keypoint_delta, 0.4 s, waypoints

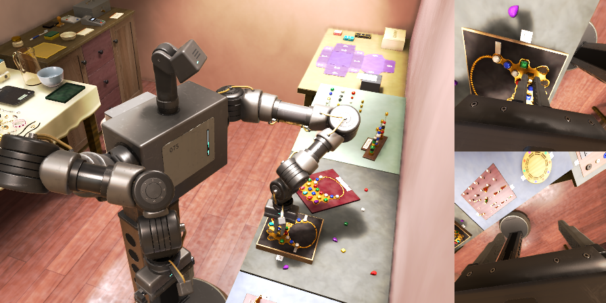R -123 803 548, 0 100 0, -66 0 -75, 110. L 191 1149 1067, 0 100 0, -94 0 35, 12. Camera 1206, 0 60 80, 100 0 0

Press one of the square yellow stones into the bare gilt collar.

R500500500500500500500500500 L501509499512499497489499505
